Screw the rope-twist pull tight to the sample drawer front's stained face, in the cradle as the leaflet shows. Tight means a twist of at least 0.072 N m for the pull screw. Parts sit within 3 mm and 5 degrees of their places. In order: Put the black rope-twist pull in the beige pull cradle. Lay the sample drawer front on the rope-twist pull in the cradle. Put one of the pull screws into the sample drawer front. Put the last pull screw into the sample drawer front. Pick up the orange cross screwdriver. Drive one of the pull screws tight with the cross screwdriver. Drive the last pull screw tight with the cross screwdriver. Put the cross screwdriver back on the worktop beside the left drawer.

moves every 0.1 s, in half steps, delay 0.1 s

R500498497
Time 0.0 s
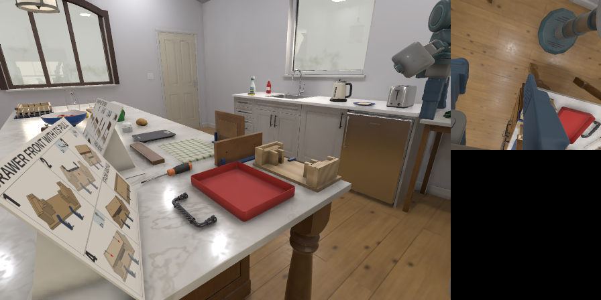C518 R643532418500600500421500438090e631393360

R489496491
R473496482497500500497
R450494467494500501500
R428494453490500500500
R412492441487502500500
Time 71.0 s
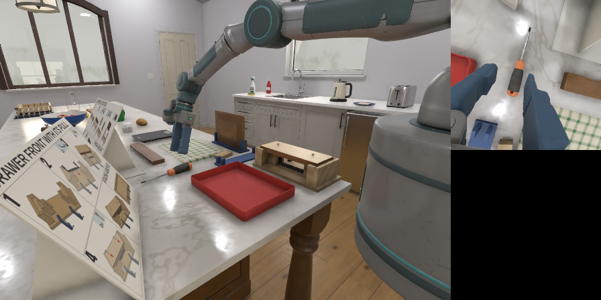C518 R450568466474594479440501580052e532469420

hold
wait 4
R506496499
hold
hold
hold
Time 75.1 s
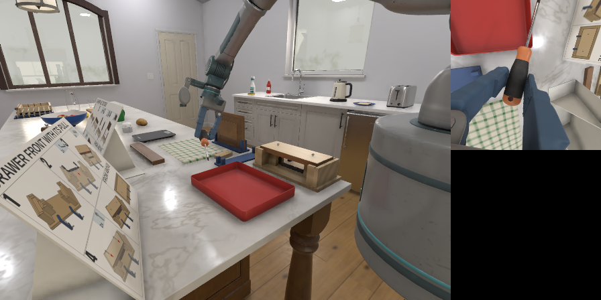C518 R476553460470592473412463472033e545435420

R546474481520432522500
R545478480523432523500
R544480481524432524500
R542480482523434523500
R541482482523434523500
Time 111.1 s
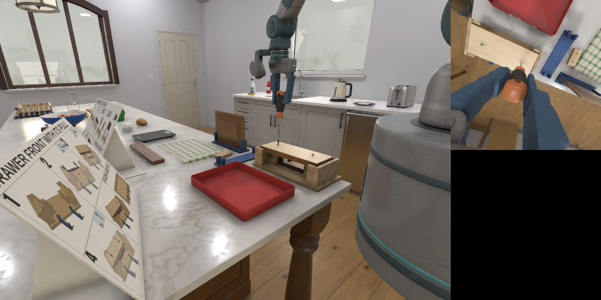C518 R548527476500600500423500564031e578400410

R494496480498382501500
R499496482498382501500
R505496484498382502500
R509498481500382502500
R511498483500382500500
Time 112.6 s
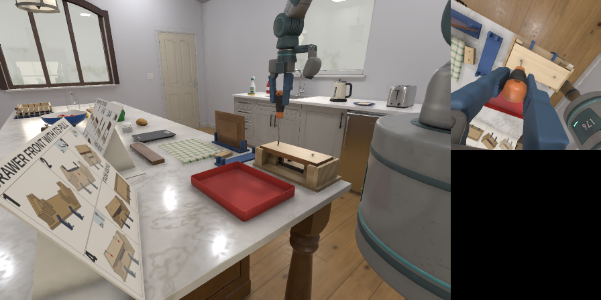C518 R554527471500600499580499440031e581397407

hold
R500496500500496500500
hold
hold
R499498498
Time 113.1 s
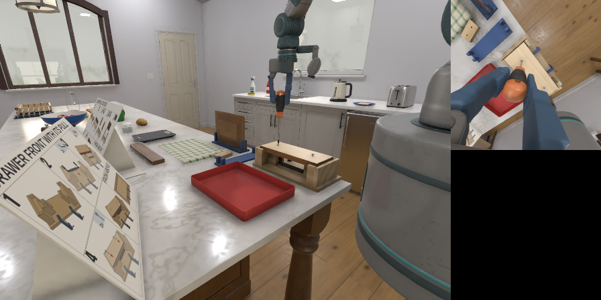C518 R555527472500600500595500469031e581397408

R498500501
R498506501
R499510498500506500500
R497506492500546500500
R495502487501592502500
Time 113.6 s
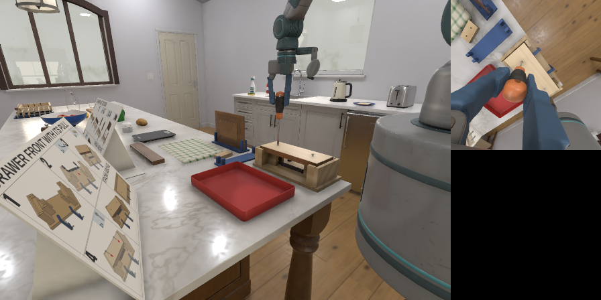C518 R555528472501600500594499467031e581398409

R489502481503618501500
R485502486500622500500
R479502490500622500500
R482502495499620502500
R484502500499620502500
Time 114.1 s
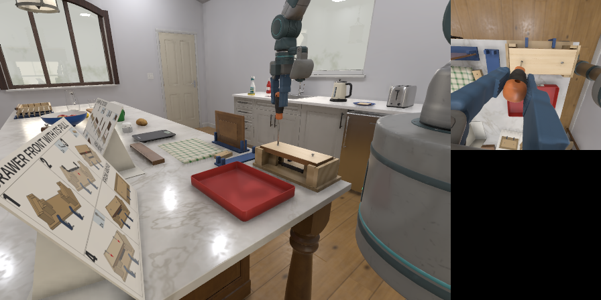C518 R552529470501600500527500404031e579398408

R484502503500622502500
R485502507500622502500
R485502506503622501500
R488502511503622501500
R495502511503622503500
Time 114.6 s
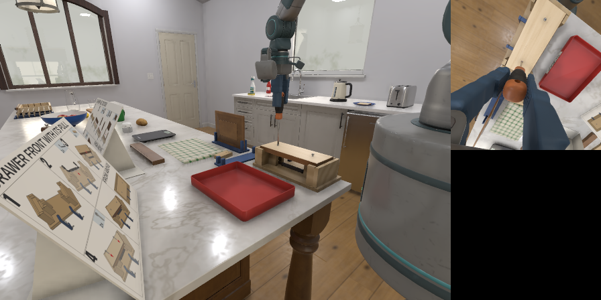C518 R548529471501600499428500431031e577400409

R499502513502622504500
R502502513503622503500
R503502514502620500500
R506502513502620500500
R508502512502622499500
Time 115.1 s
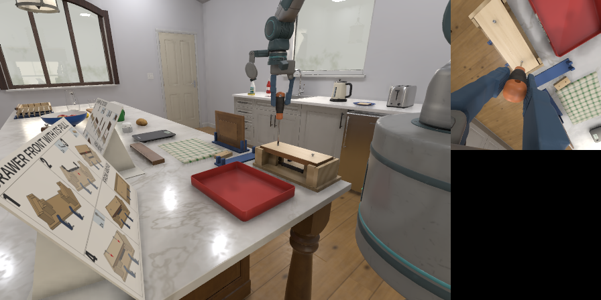C518 R547529475500600499405500532031e577401411

R514502508503622501500
R515502505503622500500
R516502501503622499500
R517502496503622499500
R515502494502614498500
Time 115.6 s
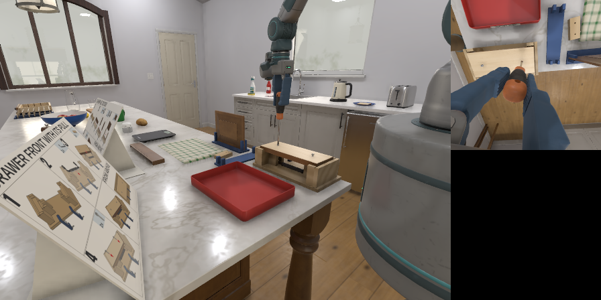C518 R551529478500600499484501599031e579402412

R512502493502574500500
R505502495502530499500
hold
hold
R499494498500490500500
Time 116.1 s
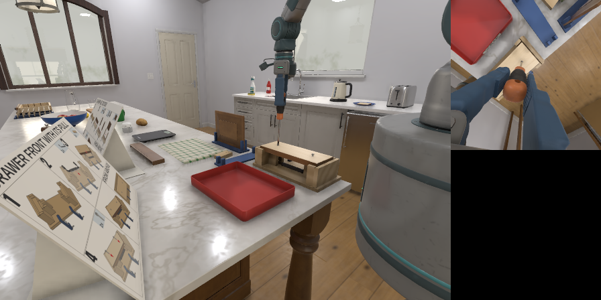C518 R553529477500600500538500593031e580401412

R497488499500474500500
R492486501500438500500
R487492498500404500500
R483496495500386500500
R484498492500384502500
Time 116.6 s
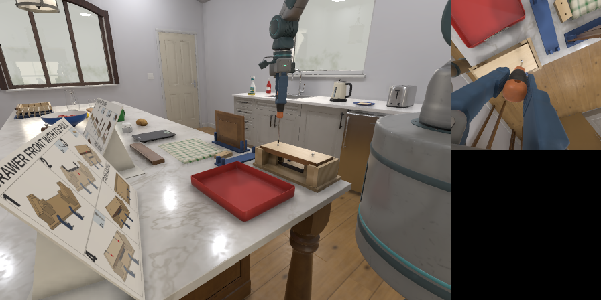C518 R551527478500600500497500600031e580401411

R484496488500382502500
R487496485499382502500
R487496480500382500500
R492498478500382500500
R497498481498382501500
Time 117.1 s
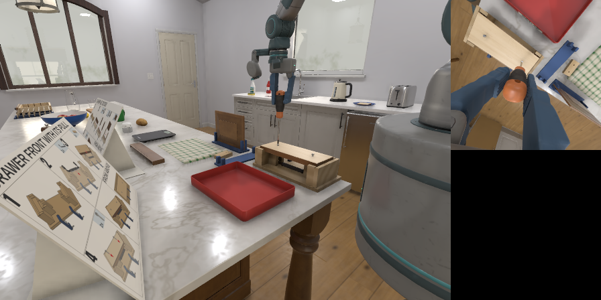C518 R548527475500600500411500546031e578400410

R503496481499382502500
R505496484498382502500
R505496482500382500500
R508498484500382500500
R510498485500382500500
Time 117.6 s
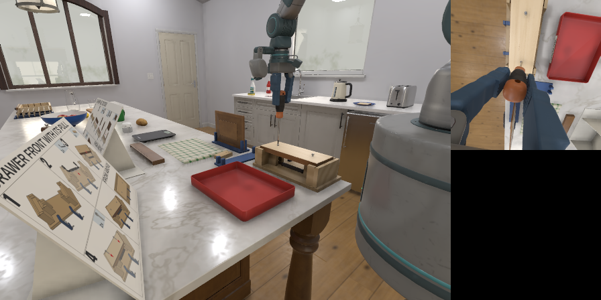C518 R548527471499600499416499445031e578399408

R516496487500382500500
R518496491500382500500
R518496496500382500500
R516496500500382500500
R516498503500382500500
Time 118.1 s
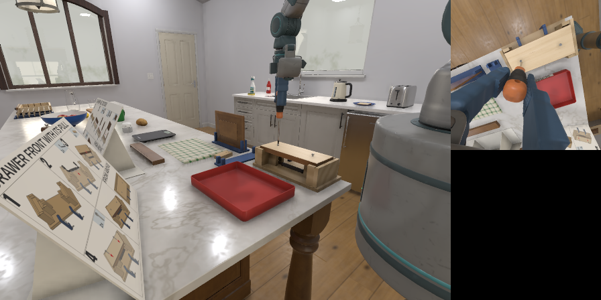C518 R551527469500600499508499400031e580397407

R513498506500382500500
R511498508500382500500
R506496508501388498500
R507496502503428500500
hold
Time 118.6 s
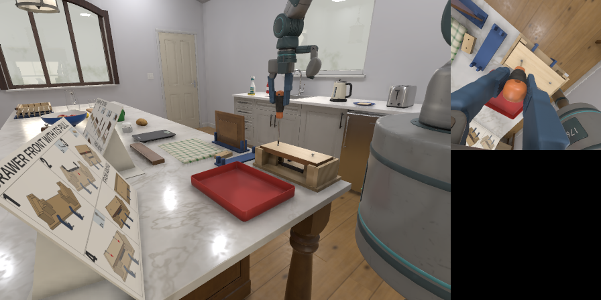C518 R554527471501600499590499457031e581398408

R501496497500496500500
hold
hold
R498500501
R499500503
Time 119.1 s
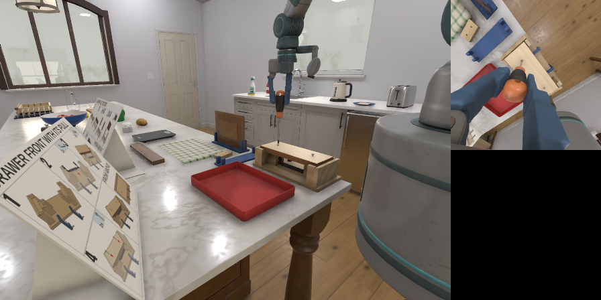C518 R555527472501600500595499469031e581398408

R501504502
R504508499501506502500
R499508492501546502500
R491502486502592499500
R486502485502616499500
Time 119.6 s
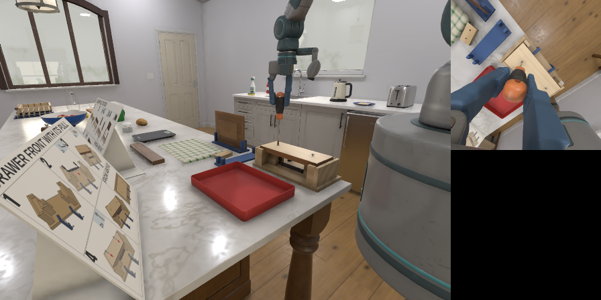C518 R555529472500600500590500457031e581398409

R483502488500622500500
R485502490500622503500
R483502493501622503500
R482502497501622502500
R482502503500622502500
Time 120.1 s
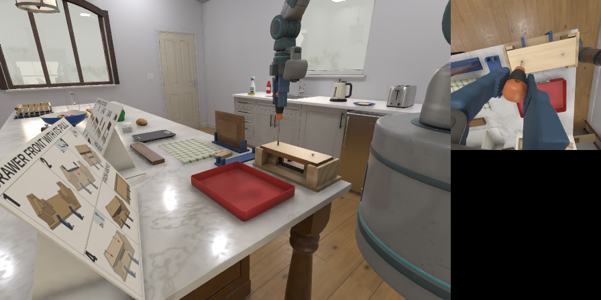C518 R551529470500600500506500400031e579398408

R485502507500620502500
R487502510501620502500
R489502512501622502500
R492502514501622501500
R497502512503622502500
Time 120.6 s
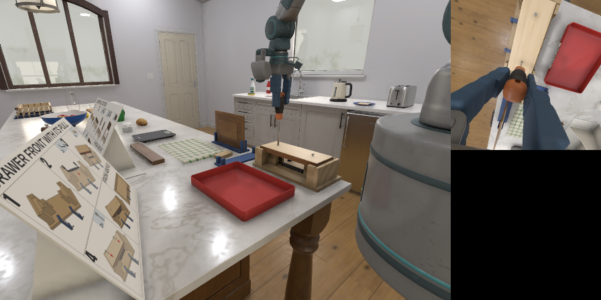C518 R548529472501600499415500448031e577400410

R500502513504622501500
R502502514504622500500
R506502515502622500500
R513502513503622501500
R514502508504620500500
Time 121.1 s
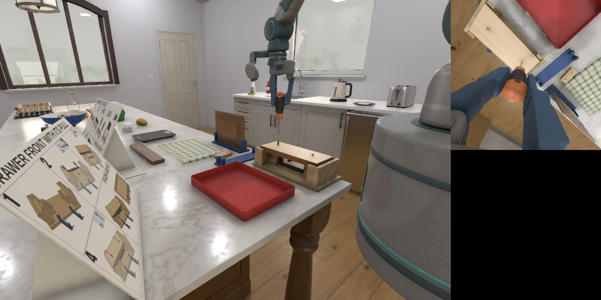C518 R548529476500600499414501551031e577402412

R515502505504620499500
R514502500504622498500
R516502498503622499500
R515502494502614498500
R512502493502574500500
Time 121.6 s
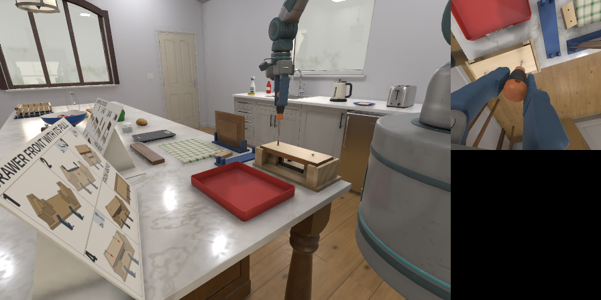C518 R552529478500600500505500600031e579402412

R505502495502530499500
hold
R499502498
R499500498
R498494496502490499500
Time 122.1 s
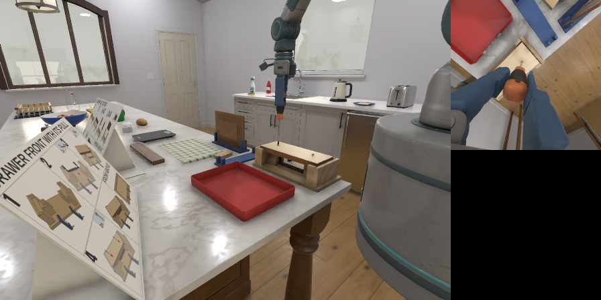C518 R553529478500600500537500593031e580401412

R497488497502474499500
R492486501500438500500
R485490500500404500500
R483496495500386500500
R484498492500384502500
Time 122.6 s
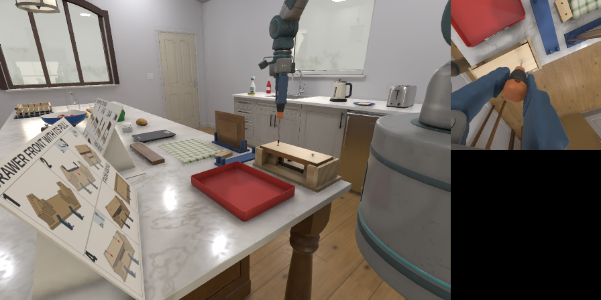C518 R551527478500600500497500600031e579401411

R487498487500384502500
R487496485499382502500
R487496480500382500500
R490496479500382500500
R495498482498382501500
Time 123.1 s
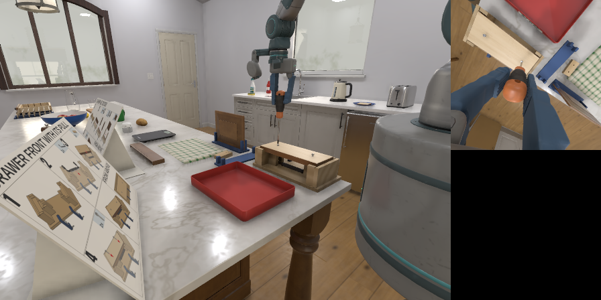C518 R548527475500600500411500546031e578400410

R499498482498382501500
R503498482498382500500
R507496481500382500500
R509496482500382500500
R513496484500382500500
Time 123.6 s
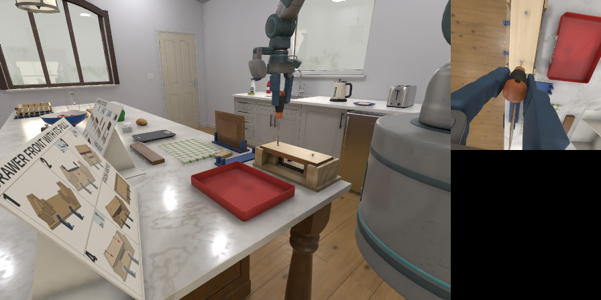C518 R548528471500600500417500445031e578399408

R516496490499382501500
R517498494498382501500
R518498496500382500500
R518496499500382500500
R516496503500382500500
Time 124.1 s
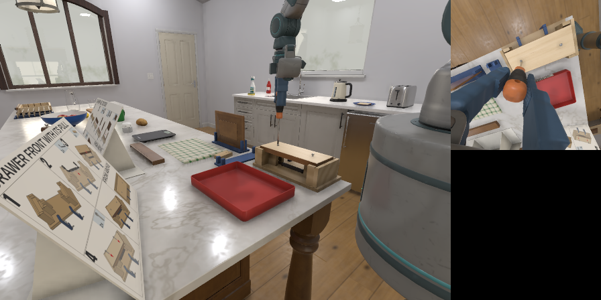C518 R551528469500600499508499400031e580397407

R513496506500382500500
R512498504503382499500
R509498505503390500500
R505496506500430500500
R502496504500472500500
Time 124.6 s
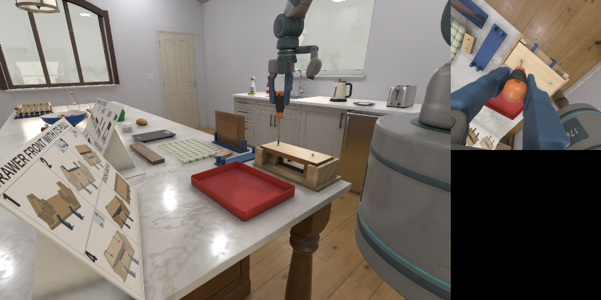C518 R555528471501600500590500457031e581397407

hold
hold
hold
hold
R500498500
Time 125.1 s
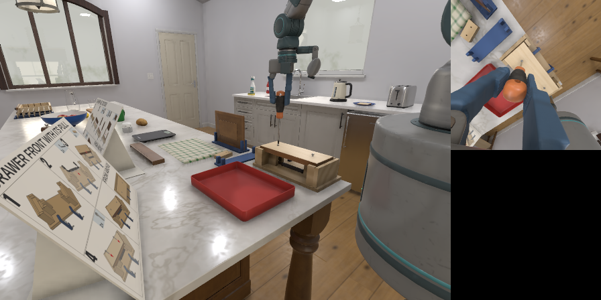C518 R555528472501600500595499468031e581398408

R499500503
R500504500
R499508498500506500500
R497506492500546500500
R492502488500592500500
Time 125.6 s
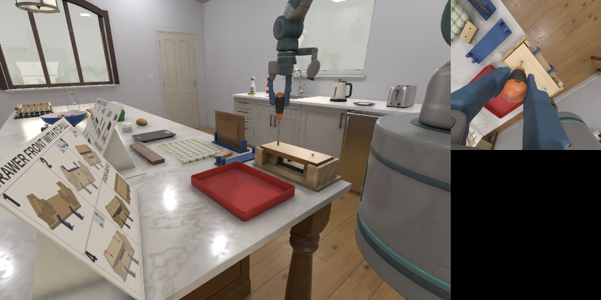C518 R555529472501600500593499464031e581399409

R488502484502616499500
R486502485501622502500
R483502489502622501500
R482502495499620502500
R484502500499620502500
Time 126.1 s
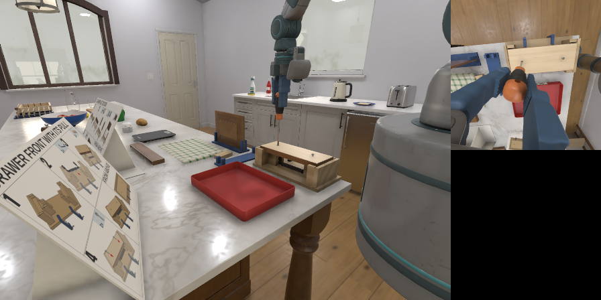C518 R552529470501600500516500401031e580398408

R484502503500622502500
R484502503502622502500
R485502506503622501500
R491502511501620502500
R492502514501620501500
